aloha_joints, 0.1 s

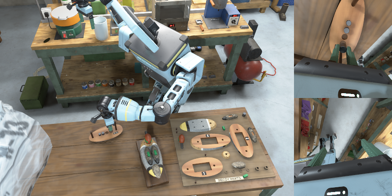R joints 36 130 29 97 -40 114 -153, 308 -392 444, 0 0 -100, 0 -100 0, 110. L joints 114 21 -85 81 86 -93 38, 568 94 62, 0 0 -100, -36 -93 0, 22. Torso joints 397. Base. Camera 965 854 1221, -46 -49 -74, -72 69 -1
[1.981, 0.364, -1.487, 1.406, 1.496, -1.621, 0.664, 0.20, 0.629, 2.270, 0.513, 1.701, -0.700, 1.998, -2.673, 1.00, 0.397, 0.000, 0.000, 0.000]

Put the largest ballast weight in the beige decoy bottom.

[1.962, 0.367, -1.492, 1.407, 1.481, -1.606, 0.653, 0.11, 0.629, 2.269, 0.512, 1.702, -0.700, 1.997, -2.673, 1.00, 0.397, 0.000, 0.000, 0.000]
